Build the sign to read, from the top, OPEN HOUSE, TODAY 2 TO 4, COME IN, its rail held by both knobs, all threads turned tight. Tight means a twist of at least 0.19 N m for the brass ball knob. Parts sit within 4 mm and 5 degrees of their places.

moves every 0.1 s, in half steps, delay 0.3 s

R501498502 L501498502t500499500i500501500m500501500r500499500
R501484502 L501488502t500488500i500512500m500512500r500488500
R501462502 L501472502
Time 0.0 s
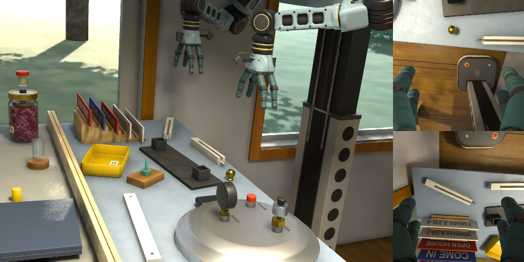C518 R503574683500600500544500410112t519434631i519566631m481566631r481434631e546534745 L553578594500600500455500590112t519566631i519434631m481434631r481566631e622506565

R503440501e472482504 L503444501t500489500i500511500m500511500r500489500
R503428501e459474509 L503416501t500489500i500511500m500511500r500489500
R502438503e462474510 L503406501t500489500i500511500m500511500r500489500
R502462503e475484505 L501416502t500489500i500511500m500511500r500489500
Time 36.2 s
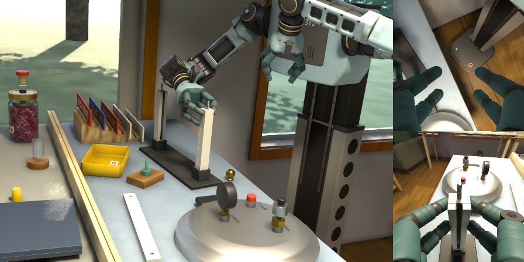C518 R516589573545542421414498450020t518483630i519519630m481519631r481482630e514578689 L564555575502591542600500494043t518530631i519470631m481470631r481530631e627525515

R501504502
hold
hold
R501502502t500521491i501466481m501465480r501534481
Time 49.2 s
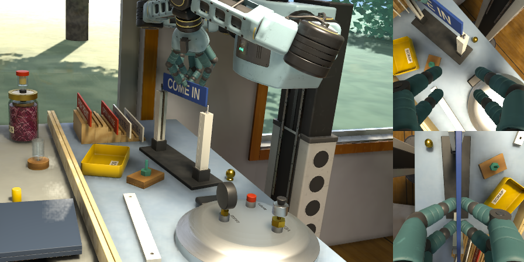C518 R500571599500600495414497449000t519493630i519508631m481507630r481492630e468531669 L505555544513591540595500468043t518530631i519470631m481470631r481530631e561526486

hold
hold
R502500503 L501498506
hold
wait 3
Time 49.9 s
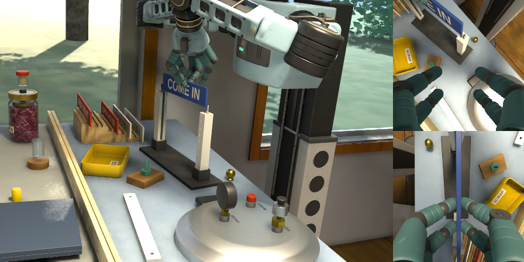C518 R500571599500600495414497449000t519493630i519508631m481507630r481492630e468531670 L505555545513591540595500468043t518530631i519470631m481470631r481530631e561526486

R501502502
R501504502499500503500
R502510503
R502512503
R500514504
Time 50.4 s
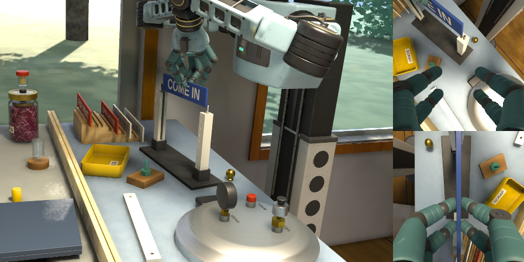C518 R500571599500600495414497449000t519493630i519508631m481507630r481492630e468531670 L504555545513591540595500468043t518530631i519470631m481470631r481530631e561526486

R500514504501498502500
R500516504504498502500
R503516501506500503500
R504514500506500503500
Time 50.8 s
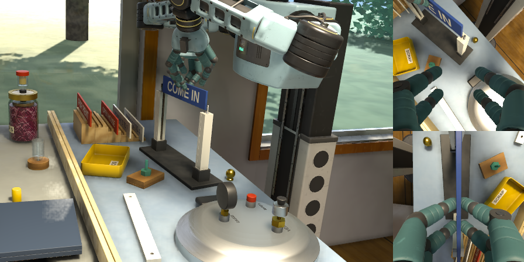C518 R500573600499600495414496449000t519493630i519508631m481507630r481492630e468532670 L504555545513591540595500468043t518530631i519470631m481470631r481530631e561526486

R503510498
hold
R503502501501500502500
hold
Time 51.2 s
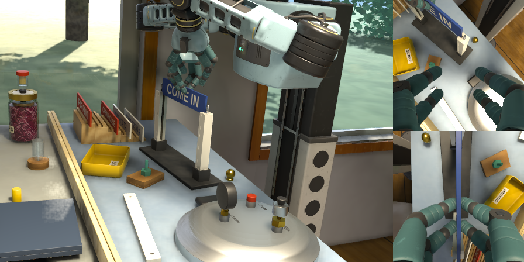C518 R500576600498600497415497448000t519493630i519508631m481507630r481492630e468533669 L504555545513591540595500468043t518530631i519470631m481470631r481530631e561526486

hold
Rt500526483i500459464r500538468
hold
R501500502
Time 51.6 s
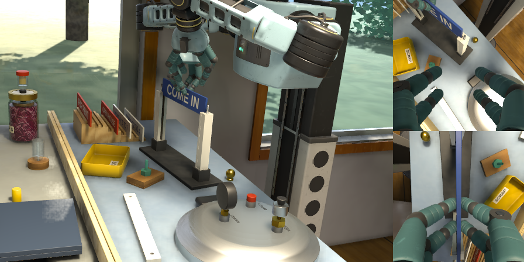C518 R500577599497600498415496448000t519493630i519508631m481507630r481492630e468533668 L504555545513591540595500468043t518530631i519470631m481470631r481530631e561526486

R501510502
R501522502
R501546502
R501568502
R502586503
R504596502
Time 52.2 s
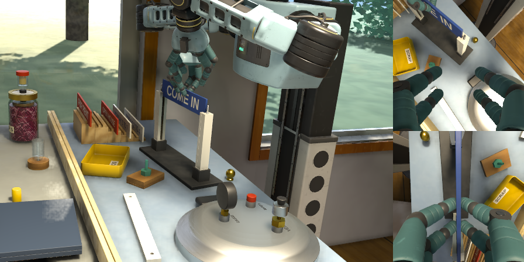C518 R500578599497600499415496448000t519493630i519507631m481507630r481493630e468533668 L504555545513591540595500468043t518530631i519470631m481470631r481530631e561526486

R504600502e508540509
R502600503
R501596502
R501592502
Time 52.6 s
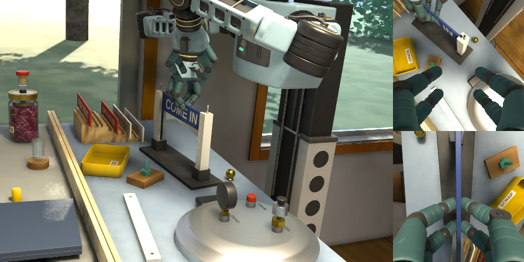C518 R500590599497600499415497448000t519493630i519507631m481507630r481493630e469539669 L504555545513591540595500468043t518530631i519470631m481470631r481530631e561526486

R503576501
R501560502
R502538503
R502524503
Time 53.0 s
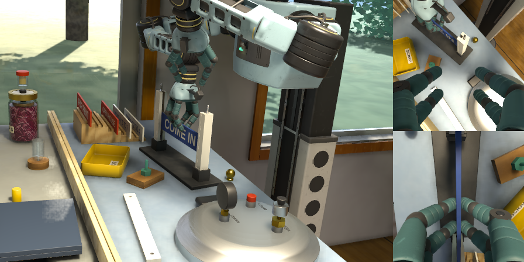C518 R500606599497600499415497448000t519493630i519508631m481507630r481493630e470546669 L504555545513591540595500468043t518530631i519470631m481470631r481530631e561526486

hold
hold
hold
hold
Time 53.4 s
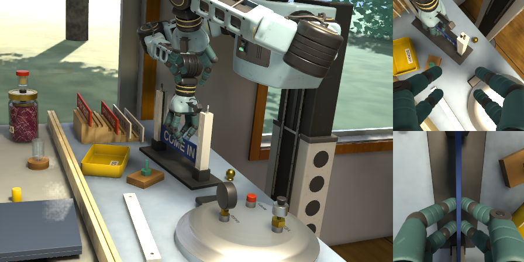C518 R500614599497600499415497448000t519493630i519508631m481507630r481492630e472550670 L504555545513591540595500468043t518530631i519470631m481470631r481530631e561526486

Rt500514493i500476486m500477487r500522487
R501502502t500501500i500501500m500501500r500500501
R501500502t500498500i500502500m500502500r500498500
R501498502t500496500i500504500m500504500r500496500
R501490502t500492500i500508500m500507500r500492500
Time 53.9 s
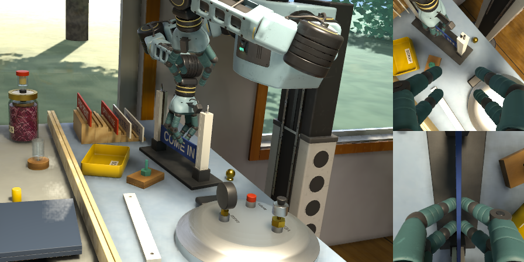C518 R500614599497600498415496448000t519492630i519508631m481508631r481492630e472550670 L505555545513591540595500468043t518530631i519470631m481470631r481530631e561526486

R501478502t500491500i500509499m500508500r500491500
R498456504t500494500i500506499m500506500r500494500
R492436507m500503500
R480414514500502500500i500499500e490454519
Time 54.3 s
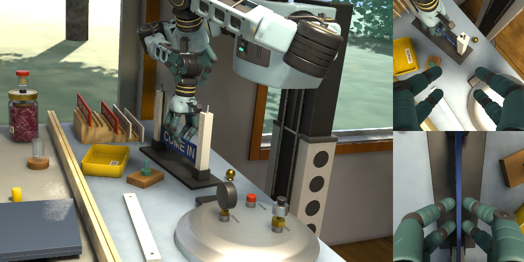C518 R500614599497600498415496448008t519488630i519512631m481512631r481488631e472550670 L504555545513591540595500468043t518530631i519470631m481470631r481530631e561526486

R466400522i500499500e491442533
R452390532500504500500
R443386542499504503500
R437386547
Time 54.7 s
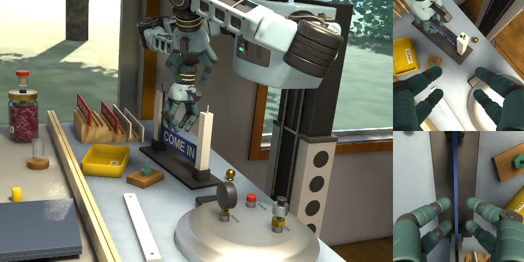C518 R498603600496600498414496448019t519482630i519518631m481518631r481482631e471546671 L505555545513591540595500468043t518530631i519470631m481470631r481530631e561526486

R434388554499504503500
R429400561
R425416570499506503500
R421440584499506503500
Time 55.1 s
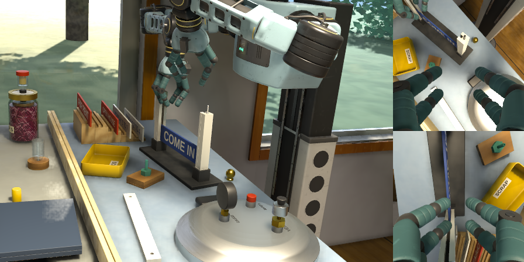C518 R490588605496600497414495450019t519482630i519517631m481518631r481482631e471536680 L504555545513591540595500468043t518530631i519470631m481470631r481530631e561526486

R420466594499508503500
R425496603499508503500
R430524604500508504500
R441552603500508504500
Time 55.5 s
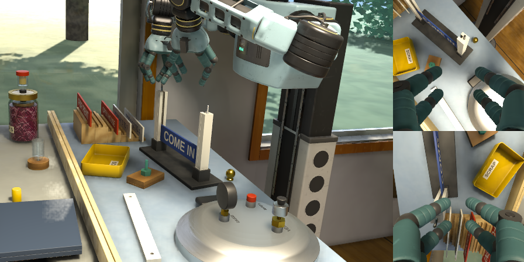C518 R476573617494600496412493453019t519482630i519517631m481518631r481482631e475529693 L504555545513591540595500468043t518530631i519470631m481470631r481530631e561526486

R451574599
R460588599500506504500
R469596598500506504500
R476598599500506504500
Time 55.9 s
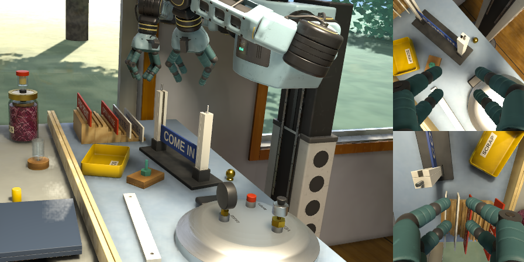C518 R465577633493600496410492456019t519482630i519517631m481518631r481482631e486529708 L504555545513591540595500468043t518530631i519470631m481470631r481530631e561526486

R481598600500506504500
R487598602
R491596602499506503500
R496588594
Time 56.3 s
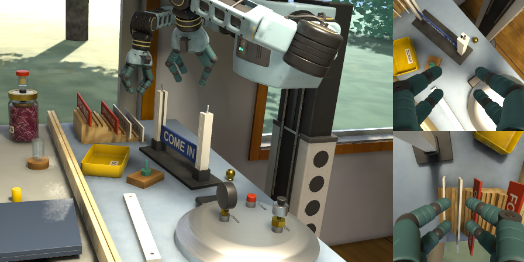C518 R459592649491600496409490459019t519482630i519517631m481518631r481482631e497530718 L504555545513591540595500468043t518530631i519470631m481470631r481530631e561526486

R498578586499504503500
R501558566
R503540546501502502500
R503522526501502502500
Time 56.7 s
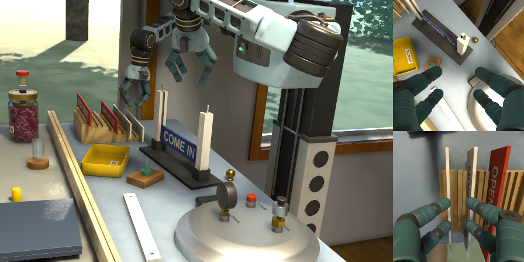C518 R457608664490599495408489462019t519482630i519517631m481518631r481482631e507528724 L504555545513591540595500468043t518530631i519470631m481470631r481530631e561526486

hold
hold
hold
hold
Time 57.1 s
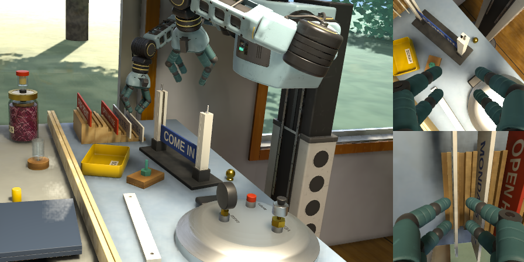C518 R457614672489599495408488463019t519482630i519517631m481518631r481482631e510527725 L504555545513591540595500468043t518530631i519470631m481470631r481530631e561526486

hold
R502498499
R502498496
hold
hold
R502498499
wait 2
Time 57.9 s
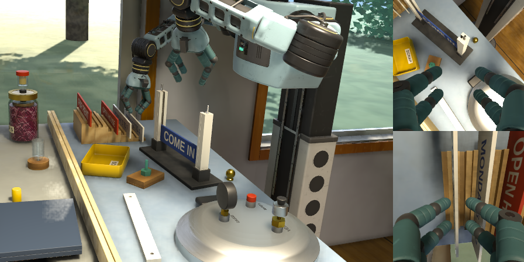C518 R457615672489599496408488463019t519482630i519517631m481518631r481482631e510527725 L504555545513591540595500468043t518530631i519470631m481470631r481530631e561526486

R502502499
R502508499
R504518500
R504528500
R503534501499500503500
R502536499
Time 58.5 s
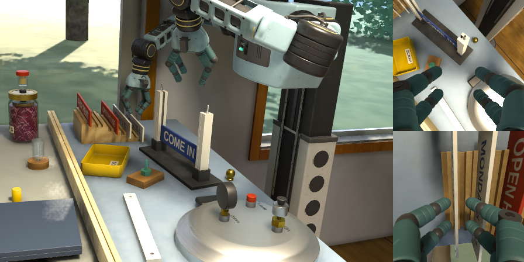C518 R457615672489599496408488463019t519482630i519517631m481518631r481482631e510527725 L504555545513591540595500468043t518530631i519470631m481470631r481530631e561526486

R502530499
R503522501
hold
hold
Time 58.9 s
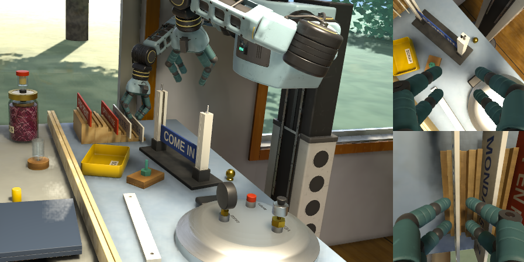C518 R457621672488599495408488463019t519482630i519517631m481518631r481482631e508529724 L504555545513591540595500468043t518530631i519470631m481470631r481530631e561526486

hold
R502500499
hold
hold
R500498500504500491500t500503500i500496500m500495500r500504500
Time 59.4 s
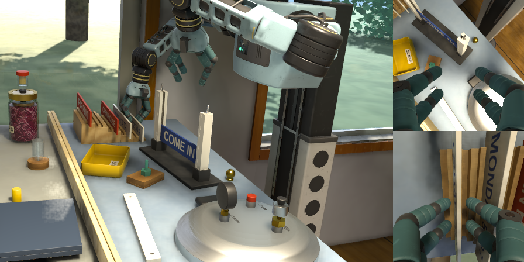C518 R457623672488599495408487463019t519482630i519517631m481518631r481482631e507529724 L504555545513591540595500468043t518530631i519470631m481470631r481530631e561526486

R500498500508502482500
R499498498509502479500t500503500i500496500
R501498497506500483500t500503500i500496500m500495500r500504500 L502500499
R501498497505500488500t500503500i500496500m500495500r500504500
Rt500503500i500496500m500495500
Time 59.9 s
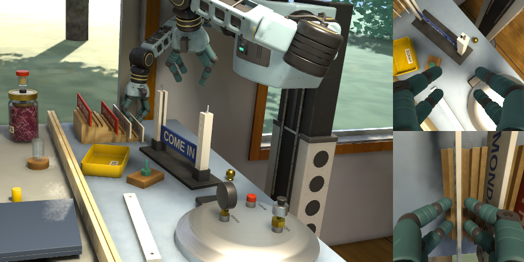C518 R457623672494600498407493463014t519485630i519514631m481514631r481485631e506530723 L504555545513591540595500468043t518530631i519470631m481470631r481530631e561526486

Rt500503500i500496500m500495500r500504500
R502498499500500500500t500503501i500496501m500495500r500504501
Rt500503501i500496501m500500499r500499501
Rt500499500i500499499m500497499r500502499
